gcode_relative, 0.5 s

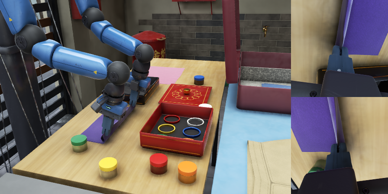R 421 -209 41, -28 0 -96, 96 -1 -28, 2. L 425 42 40, -27 1 -96, -96 1 27, 2. Base. Camera 838 -968 526, -31 87 -39, 95 32 -4

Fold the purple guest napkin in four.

T1 G91 G1 X13.7 Y-0.6 Z-16.4 A-0.1 B1.5 C0.0 S20.0
T2 G91 G1 X13.2 Y-0.4 Z-15.8 A0.0 B1.3 C0.0 S20.0
